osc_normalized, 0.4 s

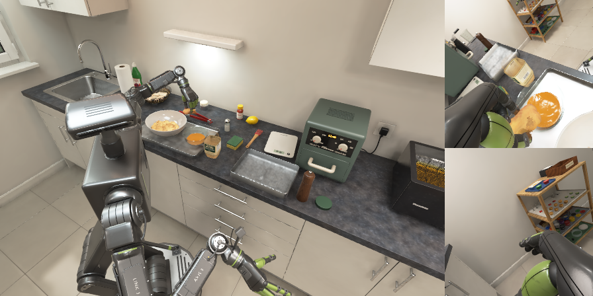R 487 -418 110, 90 -4 -43, -4 -100 0, 96, tips 15 -12 123, 21 106 124, 4 106 126, -13 107 121, -27 101 104. L 338 552 182, -2 -1 -100, -44 90 0, 14, tips 15 -26 126, 15 -66 126, 7 -44 73, -10 -40 65, -21 -40 59. Base. Camera 222 -700 911, 19 75 -63, 97 -24 1

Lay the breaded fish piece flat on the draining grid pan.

[-0.002, -0.003, 0.000, 0.000, 0.000, 0.000, -1.00, 0.000, 0.000, 0.000, 0.000, 0.000, 0.000, 0.000, 0.000, 0.000, 0.000, 0.000, 0.000, 0.000, 0.000, 0.000, 0.540, -0.520, 0.007, 0.026, -0.067, 0.094, 1.00, 0.000, 0.000, 0.000, 0.000, 0.000, 0.000, 0.000, 0.000, 0.000, 0.000, 0.000, 0.000, 0.000, 0.000, 0.000, 0.000, 0.000, 0.000]
